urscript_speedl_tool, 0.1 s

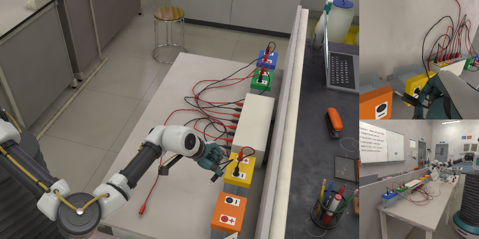R 134 841 679, 76 59 -28, -6 49 87, 0, tips 17 36 106, 19 54 107, 6 45 63, -10 42 56, -22 41 51. Base. Camera 1019, 0 67 74, 100 0 0

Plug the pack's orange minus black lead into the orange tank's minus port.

speedl(in_tool([-0.013, -0.004, 0.007, 0.27, -0.14, 0.34]), a=5)
rq_move(255)
set_thumb([0.000, 0.000, 0.000])
set_index([0.000, 0.000, 0.000])
set_middle([0.000, 0.000, 0.000])
set_ring([0.000, 0.000, 0.000])
set_little([0.000, 0.000, 0.000])
set_base([0.000, 0.000, 0.00])
